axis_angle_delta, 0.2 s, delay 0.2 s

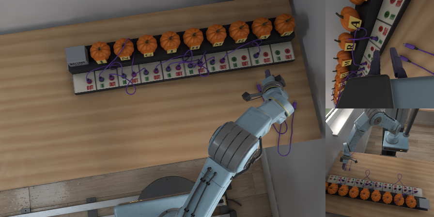R 564 -425 112, 73 -24 -64, -63 -59 -50, 22. Base. Camera 334 7 1200, 15 -3 -99, -17 -99 0

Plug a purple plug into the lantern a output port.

position: -5.2 -1.9 0.4; rotation: 0.58 -0.36 -0.73 48.0
base: 0.0 0.0 0.0
